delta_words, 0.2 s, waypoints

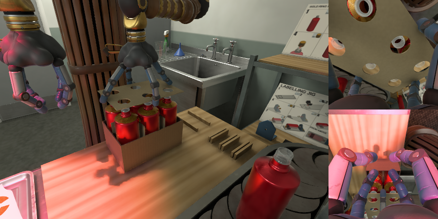R -308 215 420, 0 100 0, 15 0 99, 42, tips 0 -31 179, 31 0 178, 0 31 179, -31 0 178. L -81 255 586, 3 100 4, -59 -1 81, 168, tips 0 97 179, 142 0 161, -1 -91 179, -131 0 169. Base. Camera 519, 1 49 87, 100 -1 0

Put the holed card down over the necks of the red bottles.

R right 0 tipaway 0 open 1t500500500i500500500m500501500r500500500 L down 9 near 2 tipaway 1 tipright 1 close 15t500479502i492500506m500529500r502500501 B500500500
